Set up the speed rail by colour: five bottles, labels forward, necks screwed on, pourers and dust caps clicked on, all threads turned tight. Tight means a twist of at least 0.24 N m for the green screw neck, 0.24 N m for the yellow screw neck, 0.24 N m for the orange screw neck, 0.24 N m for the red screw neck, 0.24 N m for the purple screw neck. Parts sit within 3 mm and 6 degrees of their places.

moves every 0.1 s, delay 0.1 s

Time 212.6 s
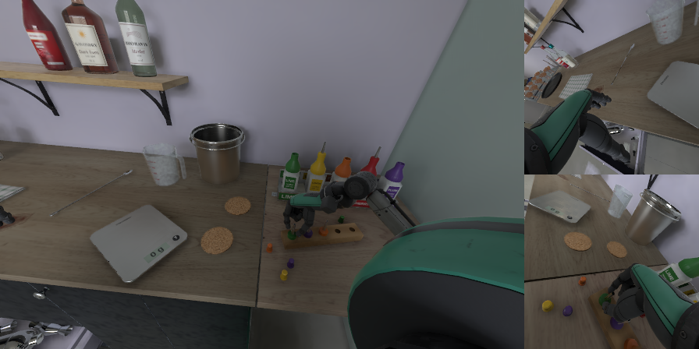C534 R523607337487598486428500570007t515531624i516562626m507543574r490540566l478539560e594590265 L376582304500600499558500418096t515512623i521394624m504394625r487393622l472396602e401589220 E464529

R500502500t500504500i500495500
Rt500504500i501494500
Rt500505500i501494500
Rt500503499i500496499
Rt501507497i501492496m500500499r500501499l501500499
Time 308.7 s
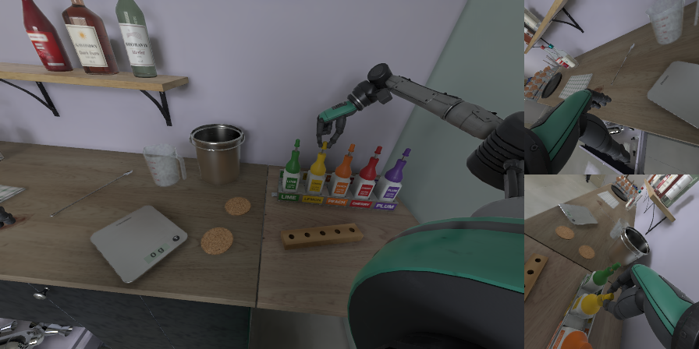C534 R549563389500600500402500519003t515534624i516558626m507545563r490542556l478542551e592528308 L375582304500600499558500418096t515512623i521394624m504394625r487393622l472396602e401589220 E464529

hold
hold
R500499500500498500500
R501500500500497500500
R500500499500497500500
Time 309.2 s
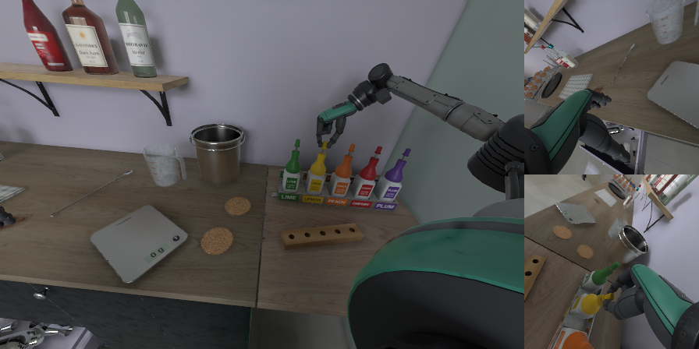C534 R549563389500600500402500518003t515534624i516558626m507545563r490542556l478542551e591527308 L375582304500600499558500418096t515512623i521394624m504394625r487393622l472396602e401589220 E464529

Rt500507498i501493498r500501500
Rt500502499i500498499
Rt500499500i500501500r500499500
Ri500501500r500499500
Rt501498500i500502500
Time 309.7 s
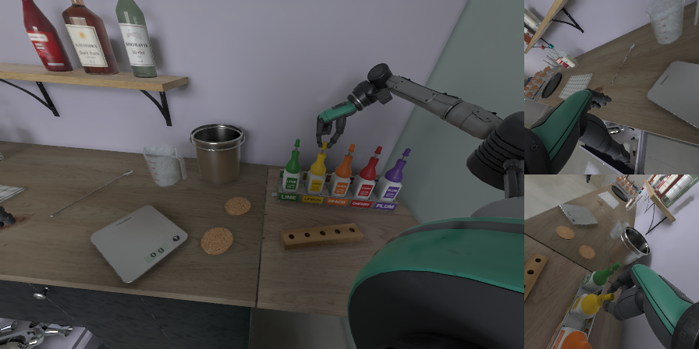C534 R549563389500600500401500516006t515532624i516560626m507545563r490542556l478542551e591527308 L375582304500600499558500418096t515512623i521394624m504394625r487393622l472396602e401589220 E464529

Ri500502500
Rt500495500i499507500m500500502r500500501l500499501
Rt500491500i499510500r500498503
Rt500493500m500499507r500499506l501498505
Rm500499504r500499504l501499503
Rm500498505l501499506
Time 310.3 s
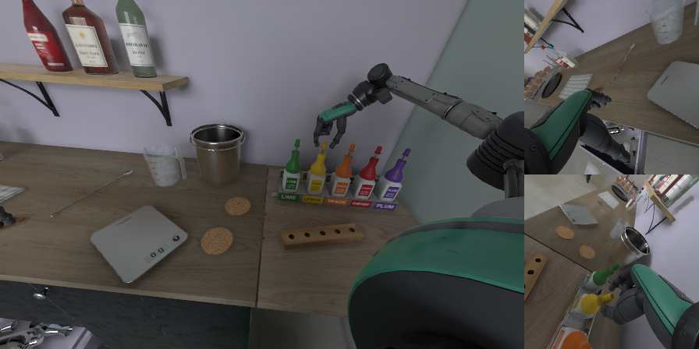C534 R549563389500600500401500516019t515523624i515571626m507544569r490540561l479540555e591527308 L375582304500600499558500418096t515512623i521394624m504394625r487393622l472396602e401589220 E464529

Rm500499504r500500502
Rr500500502l500499504
Rm500500502r500500502
Rm500501502r500500502
Rr500500502
Rr500500502
hold
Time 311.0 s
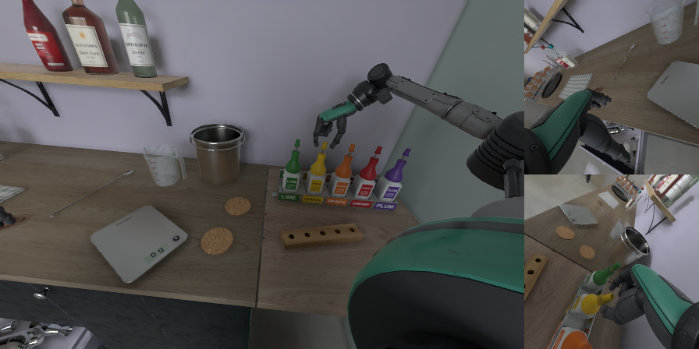C534 R549563389500600500401500516019t515523624i515571626m507543574r490540566l478539560e591527308 L375582304500600499558500418096t515512623i521394624m504394625r487393622l472396602e401589220 E464529

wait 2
R500498500
R500492500
R500484499
R500475497
R498471493t500498500i500502499
R494475478t500493500i500507499
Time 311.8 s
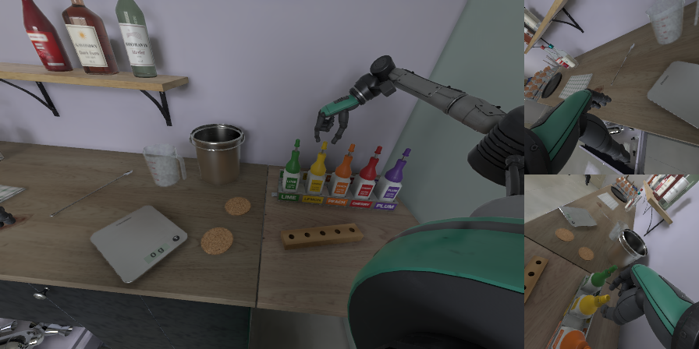C534 R549555388500600500401500516019t515523624i515571626m507543574r490540566l478539560e590524308 L375583304500600499558500418096t515512623i521394624m504394625r487393622l472396602e401589220 E464529

R490483463t500487500i500513500
R487487452t500484500i500516500
R485486447t500483500i500516500
R484487447
R485488450499500500500
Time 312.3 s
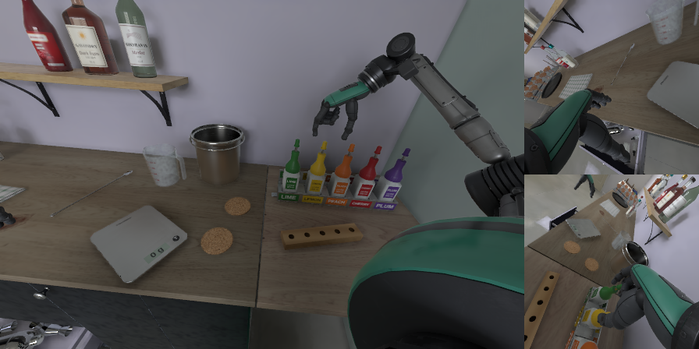C534 R543546367500600501401500516050t515503625i515592625m507543574r490540566l478539560e595549305 L375582304500600499557500418096t515512623i521394624m504394625r487393622l472396602e401589220 E464529

R489491461
R494494474
R497497488
hold
R500500500
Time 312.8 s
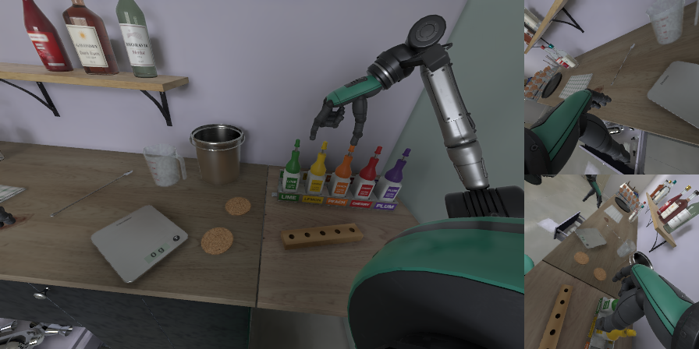C534 R539543353500600501401500516055t515499624i515594625m507543574r490540566l478539560e594555305 L375582304500600499558500418096t515512623i521394624m504394625r487393622l472396602e401589220 E464529

hold
hold
hold
hold
hold
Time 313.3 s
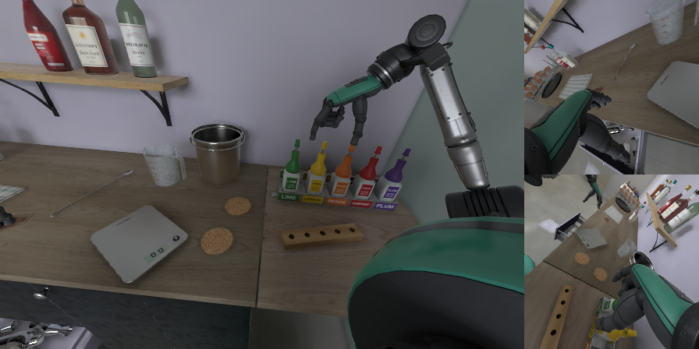C534 R539543353500600500401500516055t515499624i515594625m507543574r490540566l478539560e594555305 L375582304500600499558500418096t515512623i521394624m504394625r487393622l472396602e401589220 E464529

hold
hold
hold
hold
hold
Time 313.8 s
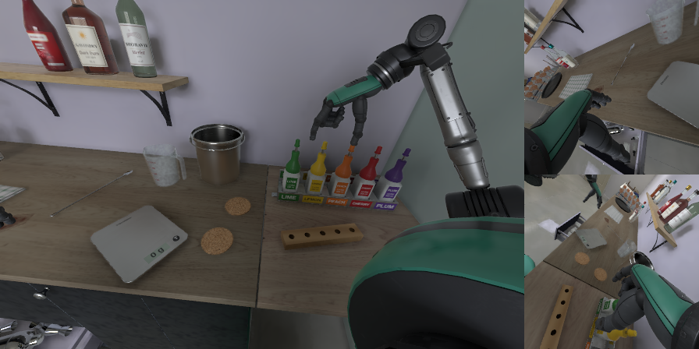C534 R539543353500600500401500516055t515499624i515594625m507543574r490540566l478539560e594555305 L375582304500600499558500418096t515512623i521394624m504394625r487393622l472396602e401589220 E464529

done
